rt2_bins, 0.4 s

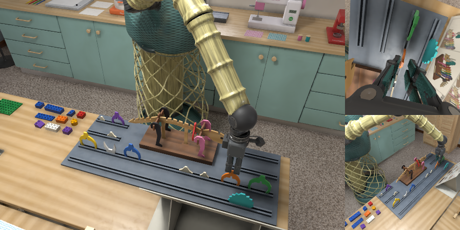R 919 -209 125, 1 1 -100, 70 -71 0, 22. Base. Camera 1408 -691 935, -68 33 -66, 45 89 -1

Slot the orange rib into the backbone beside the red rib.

0 128 128 127 128 128 128 205 128 128 128
